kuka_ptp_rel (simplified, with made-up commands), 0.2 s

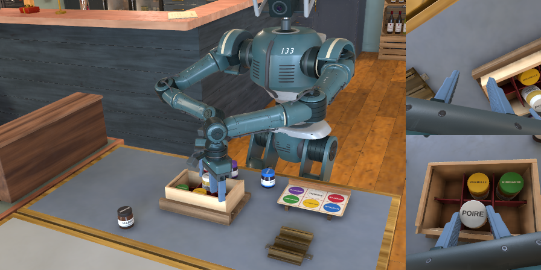R joints 61 35 -88 115 -149 66 61, 460 -45 93, 52 27 -81, 45 -89 0, 46. L joints 81 12 -88 52 -97 85 12, 598 99 134, 1 0 -100, -47 -88 -1, 50. Torso joints 442. Base. Camera 1511 840 840, -70 -60 -40, -63 77 -5

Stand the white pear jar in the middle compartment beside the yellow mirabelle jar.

R: PTP_REL {A1 -1.41, A2 -0.38, A3 -0.84, A4 -1.70, A5 -1.84, A6 -1.68, A7 0.27}
R: GRIP(34.1)
